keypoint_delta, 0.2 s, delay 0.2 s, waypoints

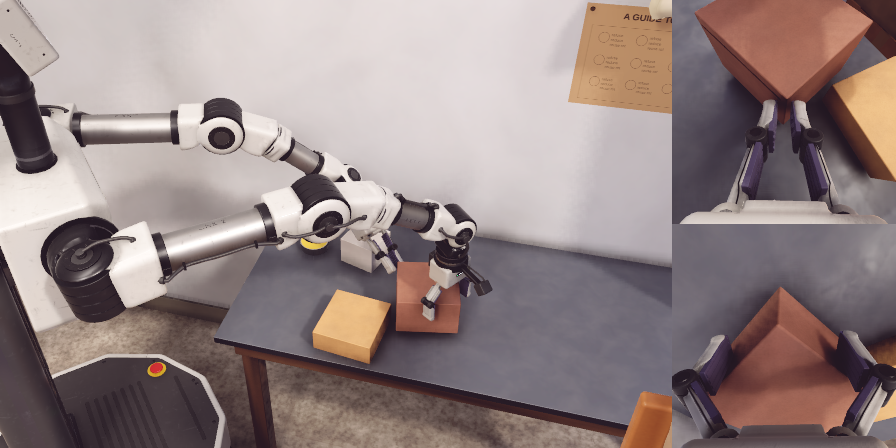R 209 1092 1084, 1 100 0, -77 0 -63, 96. L 104 1082 1207, 50 61 -62, -77 -1 -64, 13. Camera 1170, -2 62 78, 100 2 0

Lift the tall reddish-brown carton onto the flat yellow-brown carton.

R497473503493500500502499503 L502473496506500503499499498
